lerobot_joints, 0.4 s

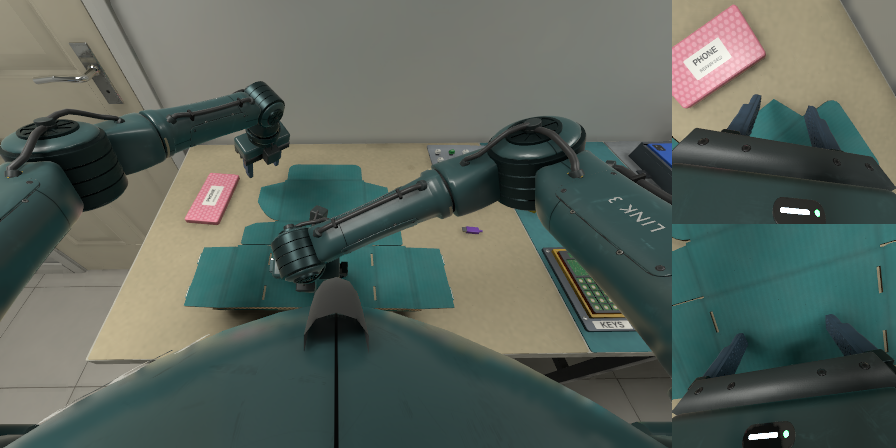R joints 80 2 -115 100 52 -75 112, 384 49 18, 38 -1 -93, -3 -100 0, 110. L joints 78 16 -93 52 63 -74 82, 650 183 72, 28 24 -93, 63 -78 -1, 62. Torso joints 416. Base. Head 0 52. Camera 103 0 537, 62 0 -79, 0 -100 0
{"right_j1.pos": 79.7, "right_j2.pos": 2.0, "right_j3.pos": -114.5, "right_j4.pos": 100.4, "right_j5.pos": 52.3, "right_j6.pos": -75.2, "right_j7.pos": 112.3, "right_grip.pos": 100, "left_j1.pos": 78.4, "left_j2.pos": 15.8, "left_j3.pos": -93.5, "left_j4.pos": 52.2, "left_j5.pos": 63.1, "left_j6.pos": -74.4, "left_j7.pos": 81.6, "left_grip.pos": 56, "t1.pos": 416.1, "forward.pos": 0.0, "left.pos": 0.0, "turn_left.pos": 0.0, "pan.pos": 0.0, "tilt.pos": 52.0}

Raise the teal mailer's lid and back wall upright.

{"right_j1.pos": 79.0, "right_j2.pos": 1.9, "right_j3.pos": -115.0, "right_j4.pos": 99.5, "right_j5.pos": 52.4, "right_j6.pos": -74.5, "right_j7.pos": 111.8, "right_grip.pos": 100, "left_j1.pos": 77.7, "left_j2.pos": 15.5, "left_j3.pos": -93.6, "left_j4.pos": 51.1, "left_j5.pos": 62.8, "left_j6.pos": -73.6, "left_j7.pos": 80.9, "left_grip.pos": 56, "t1.pos": 415.3, "forward.pos": 0.1, "left.pos": 0.2, "turn_left.pos": 0.0, "pan.pos": 0.1, "tilt.pos": 52.0}
